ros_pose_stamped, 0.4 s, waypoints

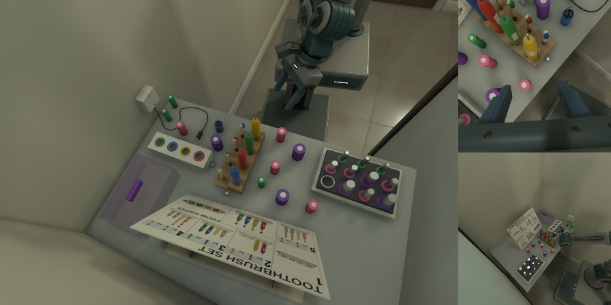R 438 -70 205, 24 -34 -91, -81 -58 0, 64. Camera 889 -54 775, -39 -20 -90, -24 96 -11
pose: {position: {x: 0.4378, y: -0.0699, z: 0.2047}, orientation: {x: 0.869, y: -0.447, z: 0.190, w: 0.096}}
gripper: {position: 0.0636}

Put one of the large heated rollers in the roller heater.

pose: {position: {x: 0.4741, y: -0.0361, z: 0.1708}, orientation: {x: 0.946, y: -0.234, z: 0.216, w: 0.057}}
